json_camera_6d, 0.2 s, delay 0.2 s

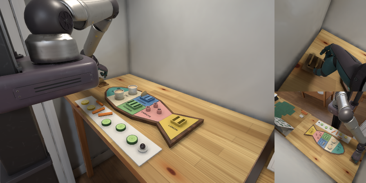R -277 -106 1133, -16 80 58, 74 -29 61, 40, tips 15 9 124, 15 84 126, 6 44 74, -10 40 66, -22 39 60. Base. Camera 413, -2 -91 -40
{"arm": {"position": [-0.277, -0.106, 1.133], "rotation": [-0.654, -0.523, 0.547, 0.740, -0.291, 0.607], "gripper": 0.040, "thumb": [0.015, 0.009, 0.124], "index": [0.015, 0.084, 0.126], "middle": [0.006, 0.044, 0.074], "ring": [-0.010, 0.040, 0.066], "little": [-0.022, 0.039, 0.060]}, "base": [0.000, 0.000, 0.000]}

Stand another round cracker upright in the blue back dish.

{"arm": {"position": [-0.277, -0.093, 1.139], "rotation": [-0.654, -0.524, 0.546, 0.740, -0.292, 0.606], "gripper": 0.021, "thumb": [0.015, 0.023, 0.124], "index": [0.015, 0.070, 0.126], "middle": [0.006, 0.044, 0.074], "ring": [-0.010, 0.040, 0.066], "little": [-0.021, 0.039, 0.059]}, "base": [0.000, 0.000, 0.000]}
